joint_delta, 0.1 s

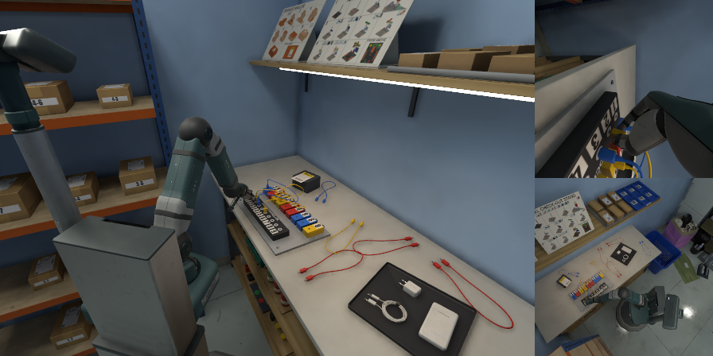R joints 4 30 124 -32 -58, 633 -62 65, 48 -55 -69, 78 62 6, 0, tips 14 36 124, 16 57 125, 6 45 63. Torso joints 603. Base. Camera -438 -438 742, 86 25 -45, 26 -96 -3

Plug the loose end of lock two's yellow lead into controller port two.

R502511497496499499t505526489i505474487m500500500 B500500500
